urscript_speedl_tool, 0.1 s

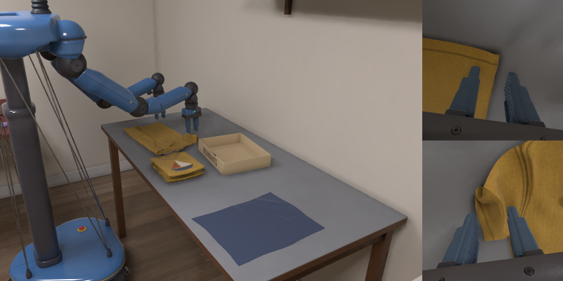R -96 698 1841, 1 100 1, -80 2 -60, 38. L -297 700 2066, 1 100 1, 80 -2 61, 34. Base. Camera 1553, 0 38 92, 100 -1 0

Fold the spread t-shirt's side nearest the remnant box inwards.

speedl(in_tool([0.004, -0.046, 0.064, -0.06, -0.02, 0.00]), a=5) # right
rq_move(152) # right
speedl(in_tool([-0.001, 0.002, 0.061, 0.04, 0.00, 0.00]), a=5) # left
rq_move(163) # left
set_base([0.000, 0.000, 0.00])
